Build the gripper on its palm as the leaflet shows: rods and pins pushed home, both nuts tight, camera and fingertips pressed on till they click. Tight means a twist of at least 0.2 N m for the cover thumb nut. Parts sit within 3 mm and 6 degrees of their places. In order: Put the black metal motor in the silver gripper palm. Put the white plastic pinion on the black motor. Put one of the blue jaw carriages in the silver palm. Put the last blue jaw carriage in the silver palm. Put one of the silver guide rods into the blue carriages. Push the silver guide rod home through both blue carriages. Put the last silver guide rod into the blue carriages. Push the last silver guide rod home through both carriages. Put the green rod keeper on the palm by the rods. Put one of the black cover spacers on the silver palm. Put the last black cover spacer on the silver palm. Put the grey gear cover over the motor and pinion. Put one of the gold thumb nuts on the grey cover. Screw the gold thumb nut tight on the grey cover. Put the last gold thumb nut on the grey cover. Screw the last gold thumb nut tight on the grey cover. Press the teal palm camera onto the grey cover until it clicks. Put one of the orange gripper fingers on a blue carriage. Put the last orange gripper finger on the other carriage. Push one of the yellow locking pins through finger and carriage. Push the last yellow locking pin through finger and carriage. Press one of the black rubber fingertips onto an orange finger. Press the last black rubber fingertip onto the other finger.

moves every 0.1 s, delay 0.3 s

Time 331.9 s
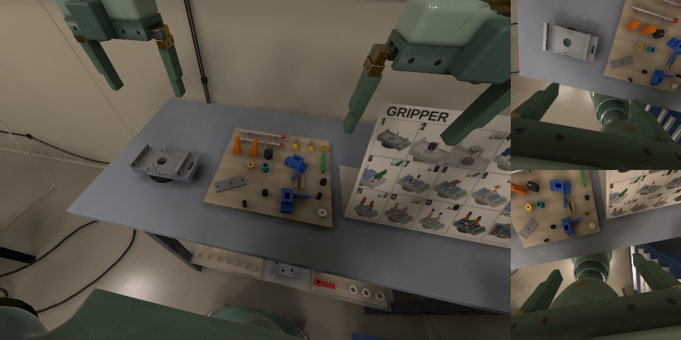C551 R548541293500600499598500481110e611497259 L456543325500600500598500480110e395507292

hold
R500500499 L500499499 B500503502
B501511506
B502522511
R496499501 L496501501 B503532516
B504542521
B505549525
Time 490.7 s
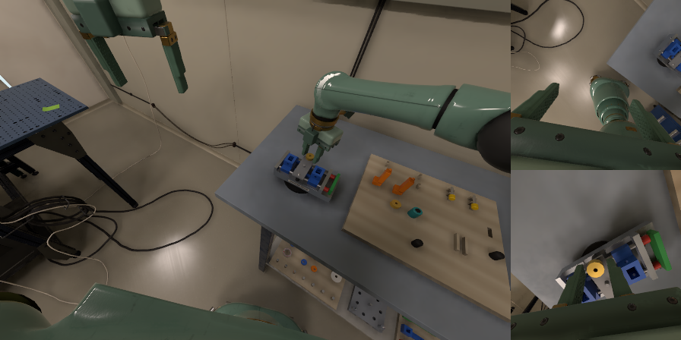C551 R546610346500600499570500429034e588538289 L456543328500600500598500480110e397500289

R499500500500442500500
R499500499500442500500
R500500500500442500500
R500499500500442500500
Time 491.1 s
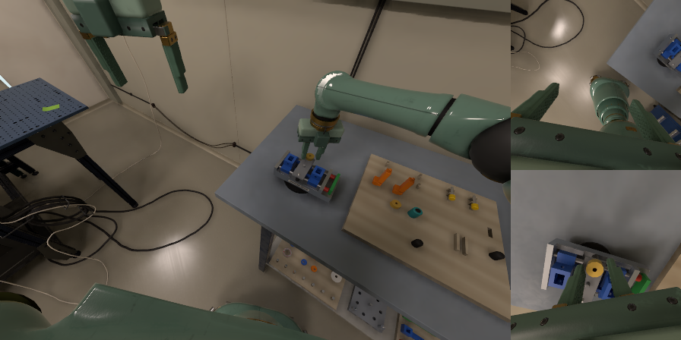C551 R546610346499600499600501506034e588543288 L456543328500600500598500480110e397500289

R500500499500442500500
R499500499501442500500
R500500500501443500500
R500499499500442499500
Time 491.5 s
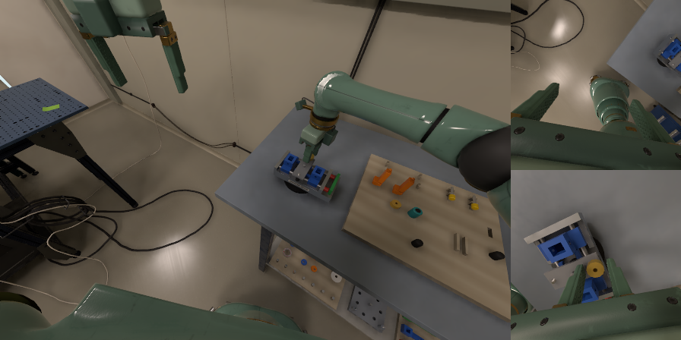C551 R546610346499600499569501572034e588548288 L456543328500600500598500480110e397500289

R499499499500442499500e499505499
R499500499500442500500
R500500500500442500500
R500499500500442500500
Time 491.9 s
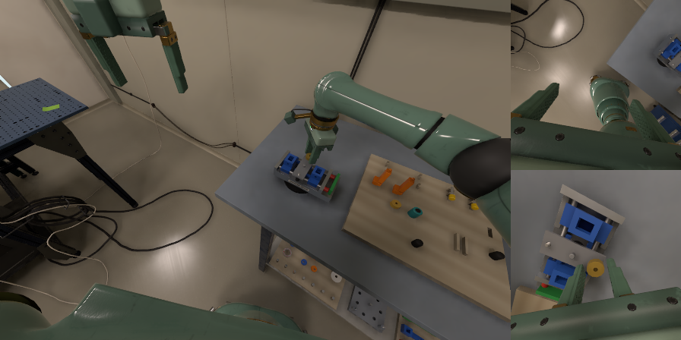C551 R546610346499600499491501600034e588552287 L456543328500600500598500480110e397500289

R500499499500446500466
R500500499500466500500
R500500499501488501500
hold
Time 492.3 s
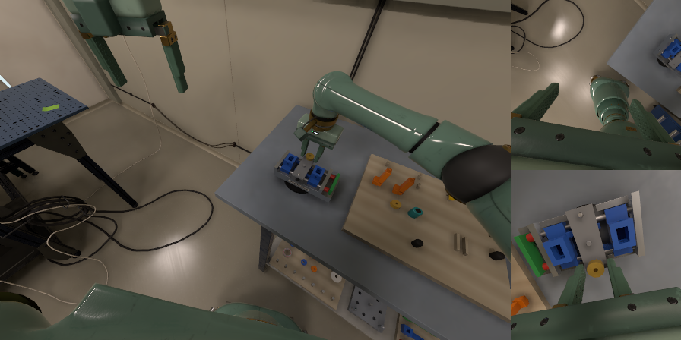C551 R545610346500600499413500549034e587555287 L456542328500600500598500480110e397500289

R500500499500504500500
R500500500500522500500
R500500500500542500500
R500500500500551500500
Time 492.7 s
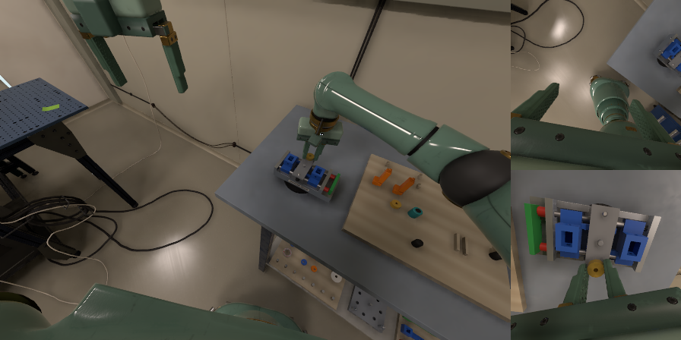C551 R546610346499600500402499521024e588556286 L456542328500600500598500480110e397500289

R500500500500553500500
R500500500500554500500
R500500500500553500500
R501500500500553500500e501489502
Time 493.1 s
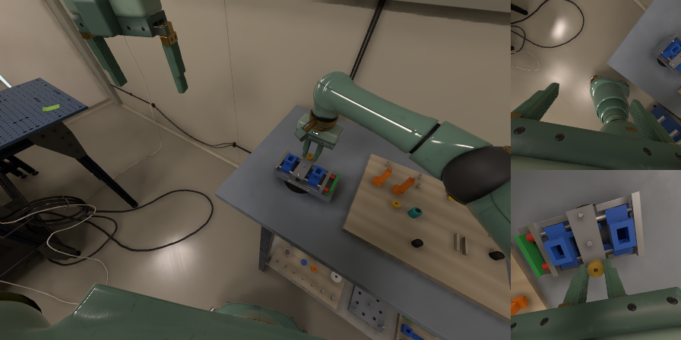C551 R546610346500600500425500566024e588554287 L456542328500600500598500480110e397500289

R501500500500554500500
R501500500500553500500
R501500500500553500500
R501500500500553500500
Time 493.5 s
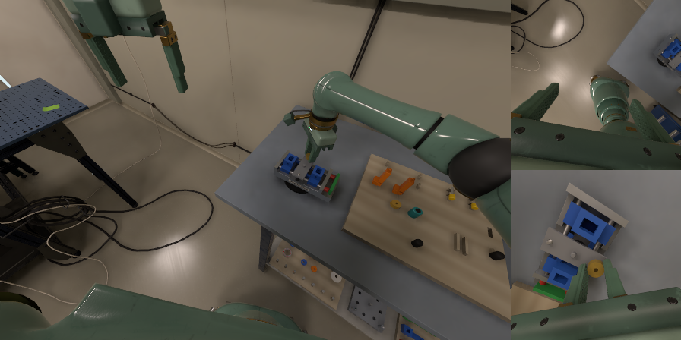C551 R546610346500600500494500600024e588551287 L456542328500600500598500480110e397500289

R501500499500553500500
R501500499500554500500
R501500499500554500500
R501500499500553500500e500488501
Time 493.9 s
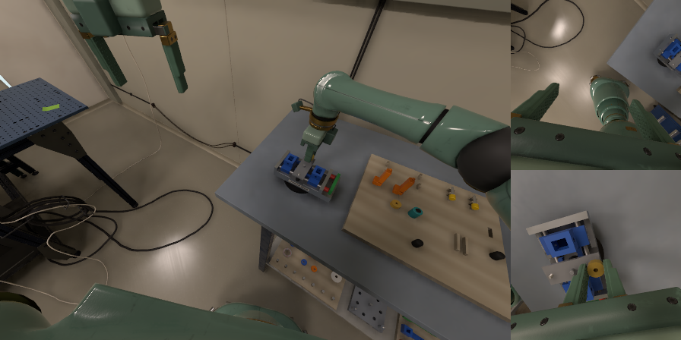C551 R546610346500600499558501581024e588547288 L456542328500600500598500480110e397500289

R501500499500551500500
R501500499500534500500
hold
hold
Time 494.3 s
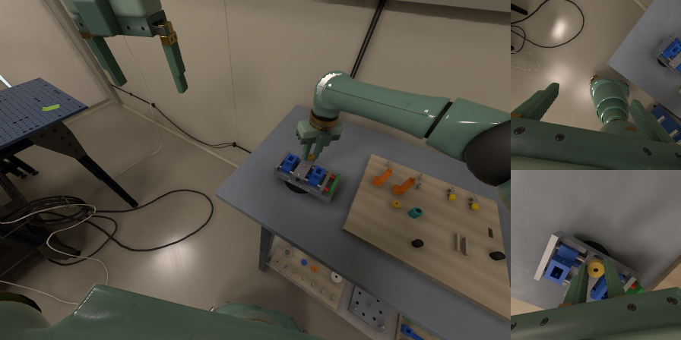C551 R546610346500600499599500517024e588543288 L456542328500600500598500480110e397500289

hold
R501500499500521500500
R500499499500541500500
R500499499500551500500
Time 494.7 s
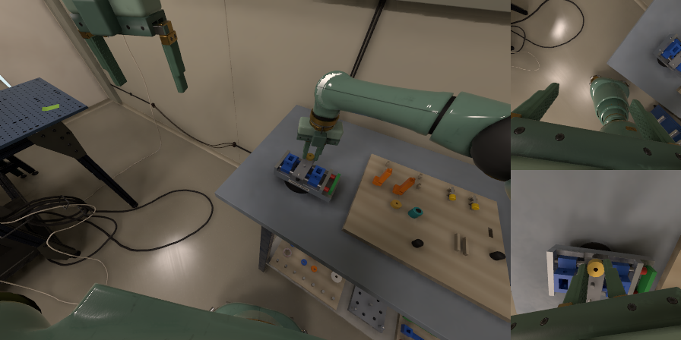C551 R546610345499600499598500478025e588541288 L456542328500600500598500480110e397500289

R500499499500550500500
R501499499500533500500
hold
R501499499500503500500
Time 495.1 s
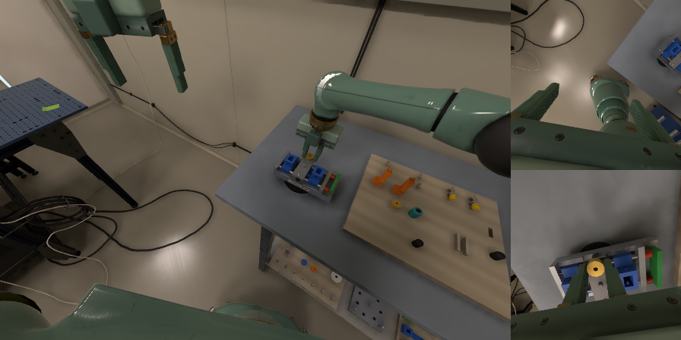C551 R545610345499600499577500436026e588539288 L456542328500600500598500480110e397500289

hold
hold
R501499499500502500514
R501499499500501500510
hold
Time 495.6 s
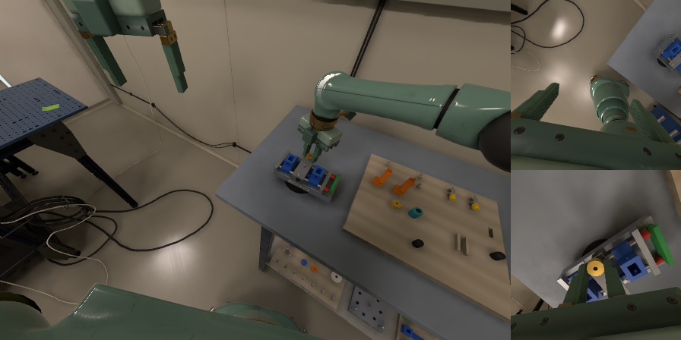C551 R545610345499600499556500417024e588537288 L456542328500600500598500480110e397500289

R500500500
R500496500
R500488500
R504479498500494500500
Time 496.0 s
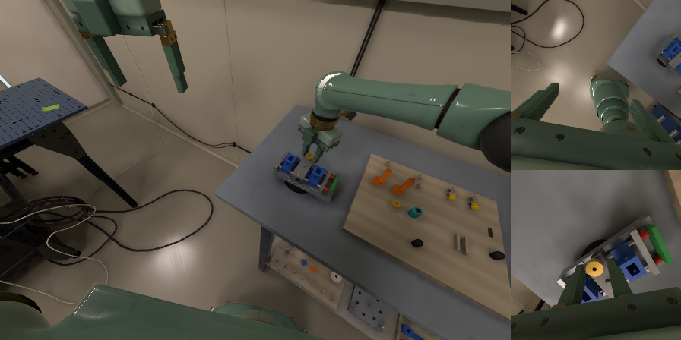C551 R545610345498600499556500417034e588537289 L456542328500600500598500480110e397500289

R509472494500484500500
R520474487500472500500
R534483480500462500500e536492482
R544492475500458500509e543498476
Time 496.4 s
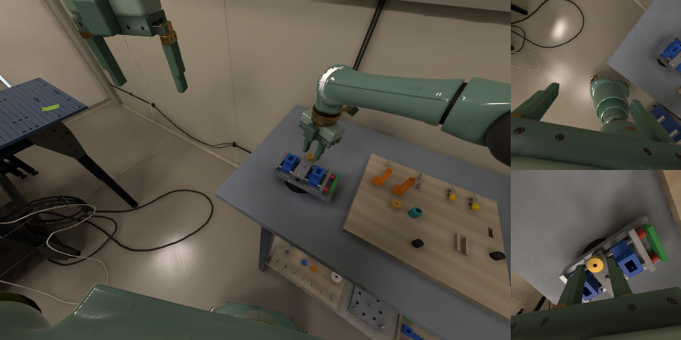C551 R546605345499600499558500419034e589535288 L456542328500600500598500480110e397500289

R548498473500457499500e544507473
R548503472499458499500e541512471
R548506472499459499500
R547506472499461500500
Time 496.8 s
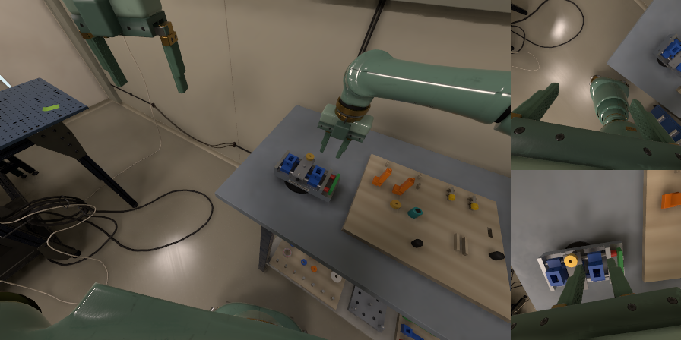C551 R559598338499600500590501457044e603532281 L456543328500600500598500480110e397500289

R548507472499461500500
R548508472500460500500
R548510472500459500500
R544514475500460499500
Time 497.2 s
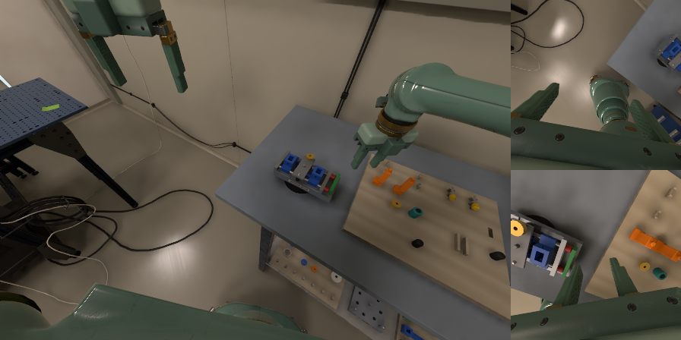C551 R579599326499600499599501515043e620537267 L456542328500600500598500480110e397500289

R538519478500461499500
R525521485499471499500
R511520493499486500500
R503514498500496500500
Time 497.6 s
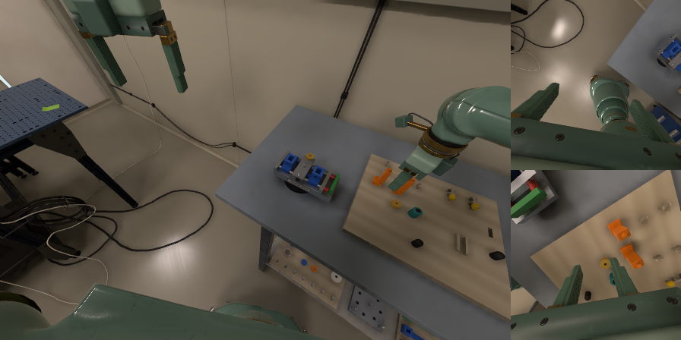C551 R599604315499600500573501568043e631542250 L456542328500600500598500480110e397500289

R500506500
hold
hold
hold
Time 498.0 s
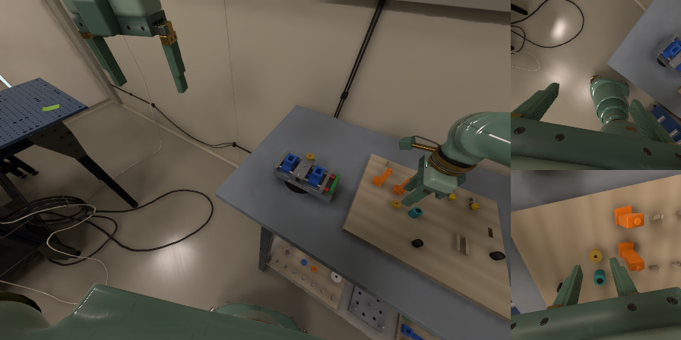C551 R606612311499600499552501585043e633547245 L456542328500600500598500480110e397500289

hold
hold
R499500499
hold
R499499500
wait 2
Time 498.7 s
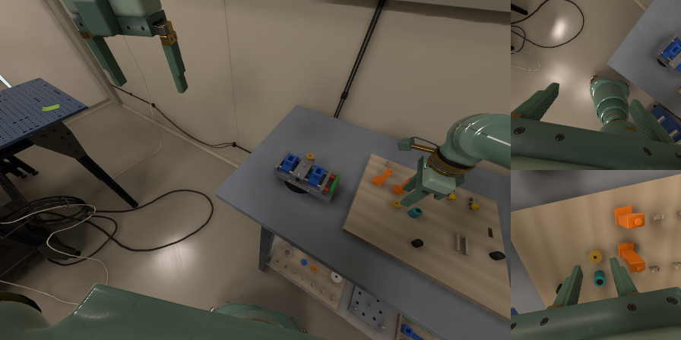C551 R605612311499600499552501585043e633547245 L456542328500600500598500480110e397500289

R500507499
R500515500
R500520500
R500521500500500499500
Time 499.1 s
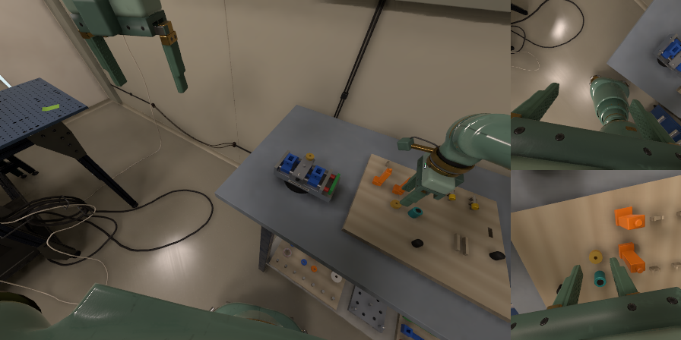C551 R605612311499600499552501585043e633547245 L456542328500600500598500480110e397500289

R500518499
R499513499
R500507499
hold
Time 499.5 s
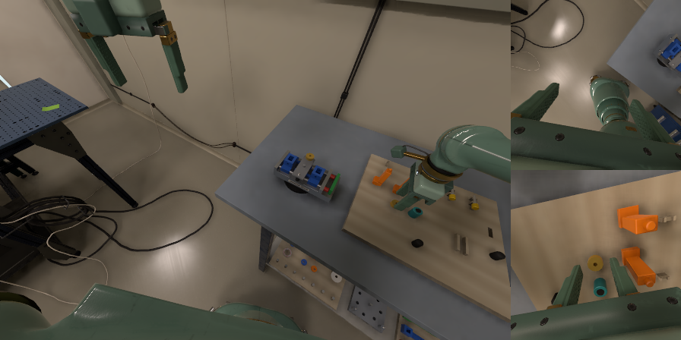C551 R605620311500600499552501585043e632550246 L456542328500600500598500480110e397500289

R500499500
R500499500500500500460
R500499500500500500460
R500499500500500500460
